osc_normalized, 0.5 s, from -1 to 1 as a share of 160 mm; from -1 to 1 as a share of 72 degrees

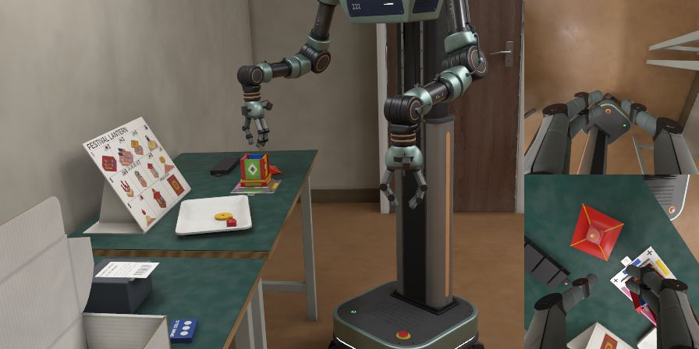R 360 -363 136, 0 1 -100, -2 100 1, 40, tips 0 -29 146, 12 28 147, -12 28 146. L 460 394 95, 1 0 -100, 68 -74 0, 26, tips 0 22 146, 12 -20 146, -12 -20 146. Base. Camera 1592 1356 583, -57 -78 -26, -80 60 -7

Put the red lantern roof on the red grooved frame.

[-0.301, -0.196, -0.220, -0.010, -0.004, -0.299, 0.38, 0.000, 0.000, 0.000, 0.000, 0.000, 0.000, 0.000, 0.000, 0.000, 0.001, -0.002, 0.001, 0.000, 0.000, 0.000, 0.59, 0.000, 0.000, 0.000, 0.000, 0.000, 0.000, 0.000, 0.000, 0.000, 0.000, 0.000, 0.000]
